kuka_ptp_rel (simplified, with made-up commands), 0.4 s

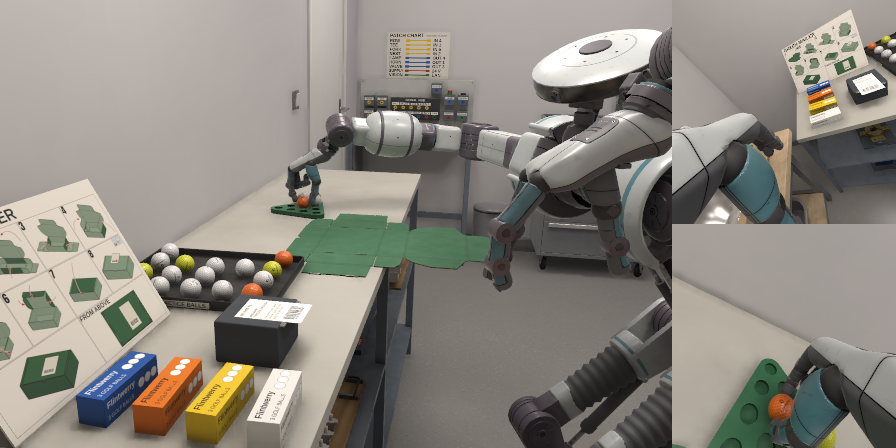R joints 146 96 -105 95 66 -65 41, 638 -779 48, 1 0 -100, 81 -59 1, 23, tips 21 28 153, 22 88 154, 9 54 79. L joints 33 81 47 121 88 -100 24, 518 521 277, 0 0 -100, -100 0 0, 119, tips 21 14 152, 30 -130 154, 6 -130 154. Torso joints 287. Base. Camera 862 1070 494, -17 -95 -28, -98 17 1

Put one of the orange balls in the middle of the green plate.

R: PTP_REL {A1 -0.18, A2 0.04, A3 0.01, A4 -0.02, A5 0.00, A6 0.18, A7 0.02}
R: GRIP(29.0)
R: SET_thumb({thumb_x -0.2, thumb_y -4.2, thumb_z 0.1})
R: SET_index({index_x -1.1, index_y 4.3, index_z 0.1})
R: SET_middle({middle_x 0.0, middle_y -0.3, middle_z 1.1})
